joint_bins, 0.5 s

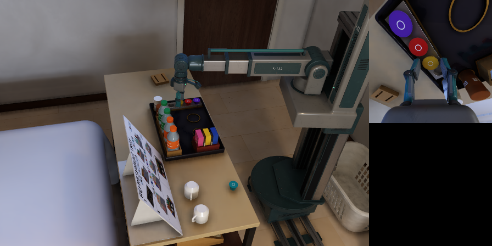R joints 0 88 85 86 0 -88 16, 681 2 45, 0 0 -100, 28 96 0, 47. Torso joints 602. Base. Camera 703 1532 1225, -3 -75 -66, -100 0 4

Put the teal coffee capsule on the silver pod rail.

124 139 126 126 128 117 132 142 128 128 128 128
